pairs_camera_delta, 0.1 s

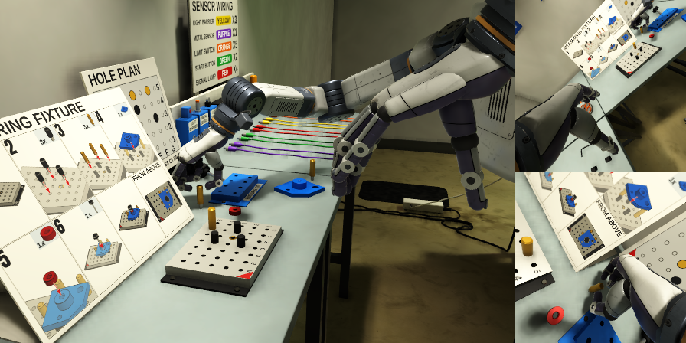R -125 43 1017, 1 94 33, -97 8 -21, 14, tips 17 26 107, 17 68 108, 6 43 74, -10 40 66, -21 39 59. L 144 15 447, 0 94 33, 91 14 -40, 96, tips 15 12 123, 21 -106 124, 4 -106 125, -13 -107 122, -28 -104 102. Base. Camera 415, -1 -94 -33

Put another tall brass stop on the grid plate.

R: position x=+0 y=+4 z=+2 rotation rx=+0.0 ry=+0.0 rz=+0.1 grip=+1 thumb thumb_x=+0 thumb_y=+0 thumb_z=+0 index index_x=+0 index_y=+0 index_z=-1 middle middle_x=+0 middle_y=+0 middle_z=+0 ring ring_x=+0 ring_y=+0 ring_z=+0 little little_x=+1 little_y=+0 little_z=+0 | L: position x=+0 y=+0 z=+0
